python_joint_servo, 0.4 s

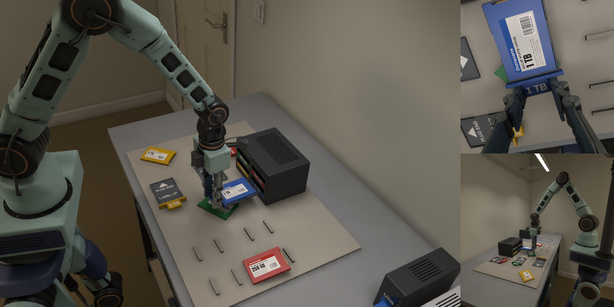R joints 8 30 16 119 -14 33 -1, 445 45 75, 0 1 -100, 32 -95 -1, 39. Torso joints 442. Base. Camera 341 -728 846, 15 77 -62, 98 -19 1
arm.servo_j([0.137, 0.522, 0.281, 2.082, -0.244, 0.570, -0.010])
arm.gripper.move(0.039)
torso.move(0.442)
base.move(0.000, 0.000, 0.000)

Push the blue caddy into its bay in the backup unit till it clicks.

arm.servo_j([0.157, 0.539, 0.303, 2.049, -0.275, 0.588, 0.010])
arm.gripper.move(0.030)
torso.move(0.443)
